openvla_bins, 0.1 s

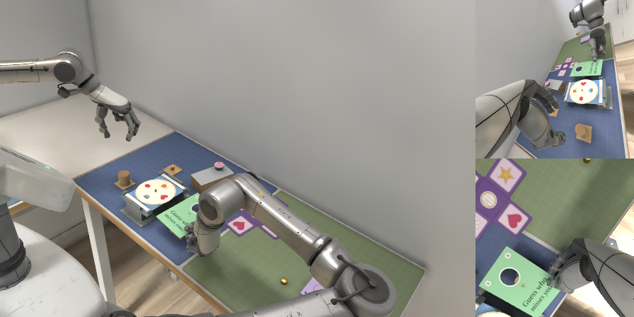R -126 192 1020, -64 2 77, 29 93 22, 0, tips 17 43 135, 26 58 136, 7 59 136, -10 44 67. L -351 -70 1137, -7 82 57, -100 -4 -6, 47, tips 13 -19 134, 26 -82 135, 7 -82 135, -11 -44 71. Base. Camera 1614, 7 -82 -57

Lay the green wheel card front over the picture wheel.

128 128 128 128 128 128 0 128 128 128 128 128 128 128 128 128 128 128 128 119 122 132 129 116 119 115 128 128 128 128 128 128 128 128 128 128 128 128 128 128 128
